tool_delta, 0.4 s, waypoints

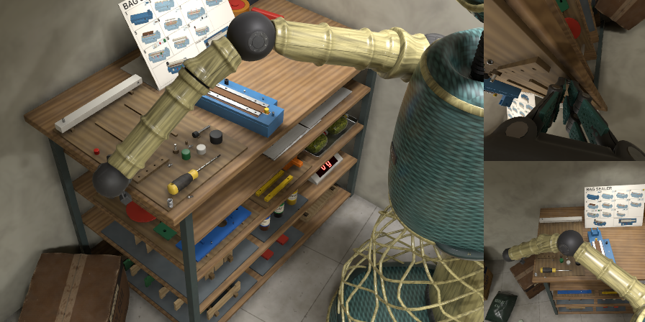R -336 1238 1230, -10 61 79, -99 1 -14, 8. Base. Camera 1276, 0 70 71, 100 0 0

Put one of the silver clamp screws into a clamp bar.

R456482478489508490493 B500500500
